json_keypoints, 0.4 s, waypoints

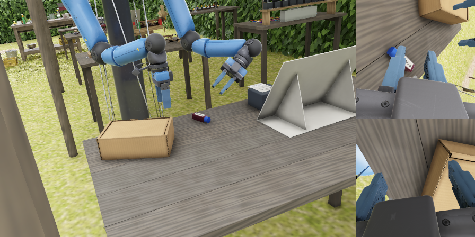R 481 49 127, 5 0 -100, 100 -2 5, 92. L 496 275 142, 20 -80 -56, -50 -57 65, 30. Base. Camera 1612 -205 536, -89 24 -39, 30 95 -11
{"right": {"points": [475.0, 48.8, 246.8, 424.9, 49.8, 124.1, 537.0, 48.0, 129.7]}, "left": {"points": [472.4, 371.8, 209.7, 483.4, 261.0, 158.5, 508.5, 289.7, 126.1]}, "base": [0.0, 0.0, 0.000]}

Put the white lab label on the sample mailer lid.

{"right": {"points": [474.9, 48.7, 246.8, 424.9, 49.7, 124.1, 536.9, 47.9, 129.8]}, "left": {"points": [383.6, 456.9, 196.6, 434.1, 350.1, 163.8, 438.7, 377.0, 121.8]}, "base": [0.1, 0.2, 0.000]}
